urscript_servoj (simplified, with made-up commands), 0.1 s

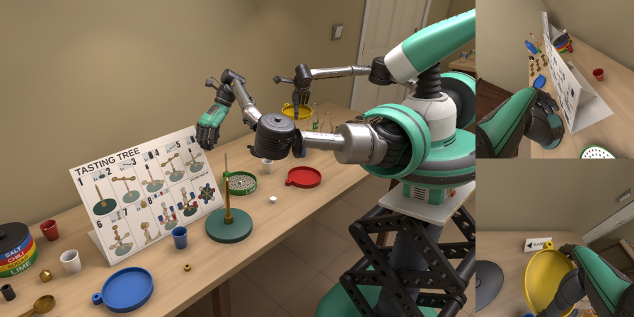R joints 106 19 -92 82 -119 105 -72, 593 -77 975, 0 0 -100, 65 -76 0, 96, tips 16 -23 117, 21 117 117, 4 117 120, -12 112 119, -28 107 101. L joints 112 57 -93 84 62 -115 110, 547 431 1025, 0 -1 -100, 5 -100 1, 30, tips 15 -24 124, 21 -69 125, 4 -70 125, -12 -70 121, -28 -72 109. Torso joints 214. Base. Camera -285 1018 1556, 66 -56 -51, -66 -75 -3
right: servoj([1.8436, 0.3285, -1.6001, 1.4326, -2.0766, 1.8254, -1.2586])
right: rq_move(0)
right: set_thumb([0.016, -0.023, 0.117])
right: set_index([0.021, 0.117, 0.117])
right: set_middle([0.004, 0.117, 0.120])
right: set_ring([-0.012, 0.112, 0.119])
right: set_little([-0.028, 0.107, 0.101])
left: servoj([1.9587, 0.9946, -1.6222, 1.4690, 1.0771, -2.0000, 1.9258])
left: rq_move(175)
left: set_thumb([0.015, -0.024, 0.124])
left: set_index([0.021, -0.069, 0.125])
left: set_middle([0.004, -0.070, 0.125])
left: set_ring([-0.012, -0.070, 0.121])
left: set_little([-0.028, -0.072, 0.109])
set_torso([0.214])
set_base([0.000, 0.000, 0.0000])

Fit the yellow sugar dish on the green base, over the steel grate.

right: servoj([1.8386, 0.3252, -1.5997, 1.4312, -2.0786, 1.8245, -1.2540])
right: set_thumb([0.012, -0.005, 0.122])
right: set_index([0.021, 0.099, 0.123])
right: set_middle([0.004, 0.106, 0.122])
right: set_ring([-0.011, 0.106, 0.121])
right: set_little([-0.028, 0.108, 0.100])
left: rq_move(174)
left: set_thumb([0.015, -0.023, 0.124])
set_base([0.000, 0.000, -0.0002])
